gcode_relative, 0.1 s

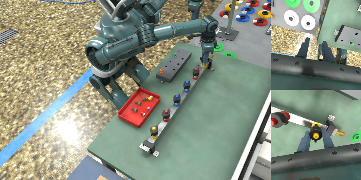R 486 84 103, 0 -1 -100, -54 84 -1, 31. L 324 299 167, -1 1 -100, 2 -100 -1, 34. Base. Camera 820 -873 986, -44 50 -74, 82 56 -11

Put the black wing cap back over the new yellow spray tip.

T1 G91 G1 X0.0 Y0.0 Z0.0 A0.0 B0.0 C0.0 S50.3
